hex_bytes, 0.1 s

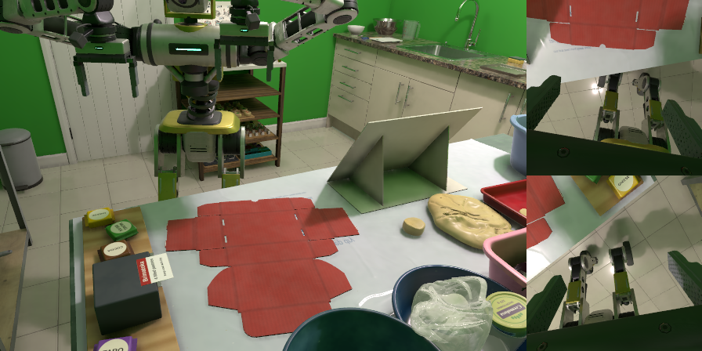R -367 274 903, 0 100 0, -100 0 -2, 110. L -39 227 919, 0 100 0, -100 0 -2, 110. Base. Camera 606, 2 48 88, 100 -3 0

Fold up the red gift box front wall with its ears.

8037FA8018008008000008007FC7FE8008008000008607FE87E
